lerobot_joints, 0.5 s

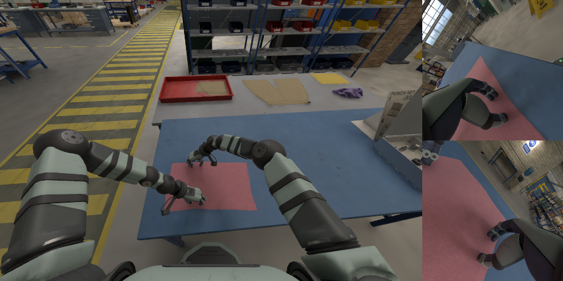R joints 89 -6 38 50 1 -35 -88, 540 85 13, 1 0 -100, -3 100 0, 35, tips 12 15 104, 20 63 105, 5 63 105, -8 34 55. L joints 104 29 30 120 1 4 -106, 343 73 12, 1 0 -100, -3 100 0, 35, tips 12 -15 104, 20 -62 105, 6 -63 105, -8 -34 56. Torso joints 804. Base. Head 0 49. Camera 131 1 685, 66 0 -75, 0 -100 0
{"right_j1.pos": 88.9, "right_j2.pos": -6.5, "right_j3.pos": 38.0, "right_j4.pos": 50.2, "right_j5.pos": 1.4, "right_j6.pos": -35.5, "right_j7.pos": -88.3, "right_grip.pos": 44, "right_thumb_x.pos": 12.4, "right_thumb_y.pos": 15.2, "right_thumb_z.pos": 104.3, "right_index_x.pos": 20.2, "right_index_y.pos": 63.1, "right_index_z.pos": 105.1, "right_middle_x.pos": 5.4, "right_middle_y.pos": 62.9, "right_middle_z.pos": 104.8, "right_ring_x.pos": -8.3, "right_ring_y.pos": 34.1, "right_ring_z.pos": 55.4, "left_j1.pos": 103.9, "left_j2.pos": 29.4, "left_j3.pos": 30.0, "left_j4.pos": 119.9, "left_j5.pos": 0.6, "left_j6.pos": 3.7, "left_j7.pos": -105.9, "left_grip.pos": 43, "left_thumb_x.pos": 12.0, "left_thumb_y.pos": -15.1, "left_thumb_z.pos": 104.4, "left_index_x.pos": 19.7, "left_index_y.pos": -61.7, "left_index_z.pos": 105.0, "left_middle_x.pos": 5.6, "left_middle_y.pos": -62.9, "left_middle_z.pos": 104.9, "left_ring_x.pos": -8.2, "left_ring_y.pos": -33.7, "left_ring_z.pos": 55.8, "t1.pos": 804.4, "forward.pos": 0.0, "left.pos": 0.0, "turn_left.pos": 0.0, "pan.pos": 0.1, "tilt.pos": 48.7}

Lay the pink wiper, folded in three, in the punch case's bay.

{"right_j1.pos": 88.5, "right_j2.pos": -6.7, "right_j3.pos": 37.9, "right_j4.pos": 49.6, "right_j5.pos": 1.5, "right_j6.pos": -36.0, "right_j7.pos": -88.2, "right_grip.pos": 30, "right_thumb_x.pos": 12.4, "right_thumb_y.pos": 20.1, "right_thumb_z.pos": 104.3, "right_index_x.pos": 20.3, "right_index_y.pos": 57.0, "right_index_z.pos": 105.1, "right_middle_x.pos": 5.4, "right_middle_y.pos": 56.7, "right_middle_z.pos": 104.8, "right_ring_x.pos": -8.3, "right_ring_y.pos": 34.2, "right_ring_z.pos": 55.4, "left_j1.pos": 103.5, "left_j2.pos": 29.3, "left_j3.pos": 29.9, "left_j4.pos": 119.4, "left_j5.pos": 0.6, "left_j6.pos": 3.5, "left_j7.pos": -106.0, "left_grip.pos": 31, "left_thumb_x.pos": 12.2, "left_thumb_y.pos": -21.1, "left_thumb_z.pos": 104.4, "left_index_x.pos": 19.7, "left_index_y.pos": -57.8, "left_index_z.pos": 104.7, "left_middle_x.pos": 5.6, "left_middle_y.pos": -56.8, "left_middle_z.pos": 104.8, "left_ring_x.pos": -8.2, "left_ring_y.pos": -33.5, "left_ring_z.pos": 56.2, "t1.pos": 803.4, "forward.pos": 0.0, "left.pos": 0.1, "turn_left.pos": 0.0, "pan.pos": 0.0, "tilt.pos": 48.6}
